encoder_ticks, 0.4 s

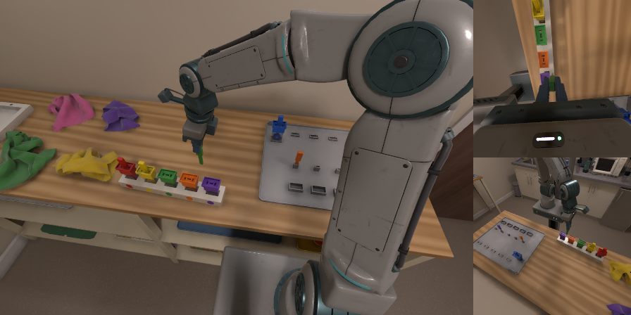R joints 2 21 54 110 -13 51 -30, 387 331 1093, -1 17 -99, 100 -6 -2, 11. Torso joints 569. Base. Camera -3 161 1573, 60 9 -79, 15 -99 0
2073,2292,2658,3297,1897,2627,1702,11,569,0,0,2048

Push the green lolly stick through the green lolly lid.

1874,2387,2603,3178,1815,2656,1857,0,569,0,0,2048
